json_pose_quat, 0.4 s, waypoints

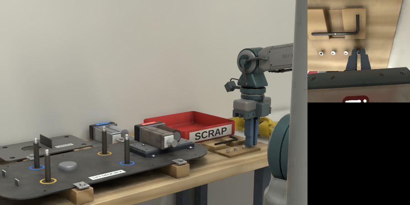R 542 -293 824, 0 0 -100, 20 -98 0, 8. Camera -496 608 1192, 85 -49 -19, -49 -87 0
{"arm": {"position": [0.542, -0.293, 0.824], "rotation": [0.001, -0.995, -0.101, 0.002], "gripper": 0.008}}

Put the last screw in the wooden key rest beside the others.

{"arm": {"position": [0.543, -0.293, 0.823], "gripper": 0.023}}
